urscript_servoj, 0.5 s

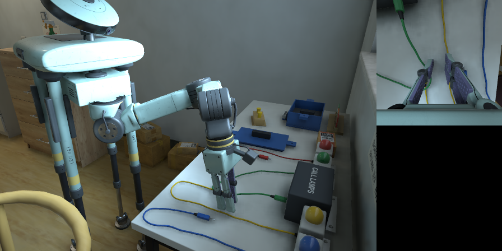R joints -56 109 77 95 80 94 -56, 773 56 30, 20 5 -98, 24 -97 -1, 26. Torso joints 431. Base. Camera 1113 -359 466, -70 59 -40, 64 77 -1
servoj([-0.9694, 1.8960, 1.3443, 1.6570, 1.3985, 1.6471, -0.9791])
rq_move(200)
set_torso([0.431])
set_base([0.000, 0.000, 0.0000])

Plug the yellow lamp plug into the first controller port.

servoj([-1.0658, 1.8881, 1.3179, 1.6709, 1.3916, 1.6529, -0.9017])
set_base([0.000, 0.000, 0.0001])
